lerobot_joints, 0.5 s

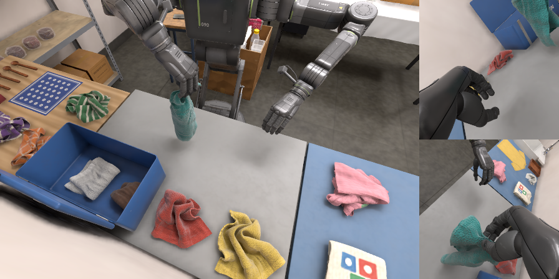R joints 111 11 -88 56 119 -80 -36, 548 18 1102, -2 -14 -99, 10 98 -14, 2, tips 17 42 123, 20 59 126, 4 58 126, -13 52 122, -28 54 109. L joints 105 82 -114 113 90 -18 -4, 493 310 933, 32 -21 -93, -79 49 -38, 22, tips 15 -28 125, 20 -65 125, 4 -66 126, -13 -66 122, -28 -68 109. Torso joints 262. Base. Camera 969 207 1514, -53 -14 -84, -25 97 0
{"right_j1.pos": 110.9, "right_j2.pos": 10.6, "right_j3.pos": -88.0, "right_j4.pos": 56.3, "right_j5.pos": 118.7, "right_j6.pos": -79.9, "right_j7.pos": -36.1, "right_grip.pos": 2, "right_thumb_x.pos": 16.5, "right_thumb_y.pos": 41.8, "right_thumb_z.pos": 122.6, "right_index_x.pos": 20.5, "right_index_y.pos": 58.9, "right_index_z.pos": 125.8, "right_middle_x.pos": 4.4, "right_middle_y.pos": 58.2, "right_middle_z.pos": 125.5, "right_ring_x.pos": -12.9, "right_ring_y.pos": 52.1, "right_ring_z.pos": 121.9, "right_little_x.pos": -28.0, "right_little_y.pos": 53.6, "right_little_z.pos": 109.5, "left_j1.pos": 104.5, "left_j2.pos": 82.2, "left_j3.pos": -114.1, "left_j4.pos": 112.8, "left_j5.pos": 90.1, "left_j6.pos": -17.8, "left_j7.pos": -4.4, "left_grip.pos": 23, "left_thumb_x.pos": 14.9, "left_thumb_y.pos": -28.2, "left_thumb_z.pos": 124.7, "left_index_x.pos": 20.5, "left_index_y.pos": -65.3, "left_index_z.pos": 125.0, "left_middle_x.pos": 4.1, "left_middle_y.pos": -65.9, "left_middle_z.pos": 125.5, "left_ring_x.pos": -12.7, "left_ring_y.pos": -65.7, "left_ring_z.pos": 121.8, "left_little_x.pos": -27.7, "left_little_y.pos": -68.0, "left_little_z.pos": 109.0, "t1.pos": 262.4, "forward.pos": 0.0, "left.pos": 0.0, "turn_left.pos": 0.0}

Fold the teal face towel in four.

{"right_j1.pos": 110.9, "right_j2.pos": 10.6, "right_j3.pos": -88.0, "right_j4.pos": 56.2, "right_j5.pos": 118.7, "right_j6.pos": -79.9, "right_j7.pos": -36.1, "right_grip.pos": 0, "right_thumb_x.pos": 17.7, "right_thumb_y.pos": 62.0, "right_thumb_z.pos": 113.5, "right_index_x.pos": 19.8, "right_index_y.pos": 43.2, "right_index_z.pos": 119.8, "right_middle_x.pos": 4.6, "right_middle_y.pos": 51.2, "right_middle_z.pos": 122.1, "right_ring_x.pos": -12.8, "right_ring_y.pos": 52.5, "right_ring_z.pos": 121.7, "right_little_x.pos": -28.0, "right_little_y.pos": 53.5, "right_little_z.pos": 109.5, "left_j1.pos": 104.5, "left_j2.pos": 82.1, "left_j3.pos": -114.1, "left_j4.pos": 112.8, "left_j5.pos": 90.1, "left_j6.pos": -17.8, "left_j7.pos": -4.3, "left_grip.pos": 24, "left_thumb_x.pos": 14.8, "left_thumb_y.pos": -28.5, "left_thumb_z.pos": 124.7, "left_index_x.pos": 20.6, "left_index_y.pos": -65.9, "left_index_z.pos": 125.3, "left_middle_x.pos": 4.1, "left_middle_y.pos": -65.8, "left_middle_z.pos": 125.5, "left_ring_x.pos": -12.7, "left_ring_y.pos": -65.4, "left_ring_z.pos": 121.7, "left_little_x.pos": -27.8, "left_little_y.pos": -67.2, "left_little_z.pos": 109.2, "t1.pos": 262.4, "forward.pos": 0.0, "left.pos": 0.0, "turn_left.pos": 0.0}
